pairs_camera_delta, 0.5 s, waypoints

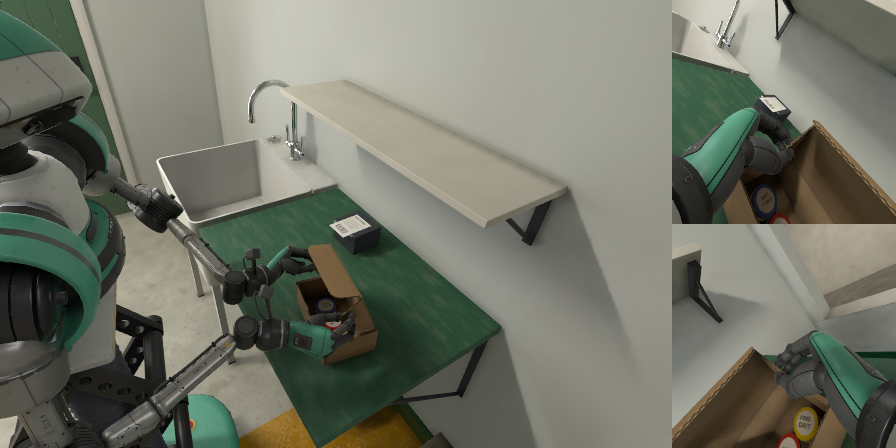R 24 212 845, 67 -19 72, 72 38 -58, 0, tips 17 40 123, 25 56 126, 6 55 124, -10 42 56, -22 41 51. L -50 107 987, 96 20 21, 4 65 -76, 0, tips 16 -39 123, 24 -55 125, 7 -54 125, -10 -43 56, -22 -42 51. Base. Camera 807, 5 -80 -59

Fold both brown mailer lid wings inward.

R: position x=-14 y=+36 z=+15 rotation rx=-0.3 ry=-1.9 rz=-0.3 grip=-1 thumb thumb_x=+0 thumb_y=+25 thumb_z=-13 index index_x=-5 index_y=-17 index_z=-7 middle middle_x=-1 middle_y=-13 middle_z=-7 ring ring_x=+0 ring_y=+1 ring_z=-1 little little_x=+0 little_y=+0 little_z=-1 | L: position x=-18 y=+30 z=+19 rotation rx=-0.3 ry=+0.7 rz=+1.5 thumb thumb_x=-1 thumb_y=-27 thumb_z=-14 index index_x=-4 index_y=+16 index_z=-7 middle middle_x=-2 middle_y=+11 middle_z=-6 ring ring_x=+0 ring_y=+0 ring_z=+0 little little_x=+0 little_y=+0 little_z=+0 | base forward=+0 left=+0 turn_left=+0.0
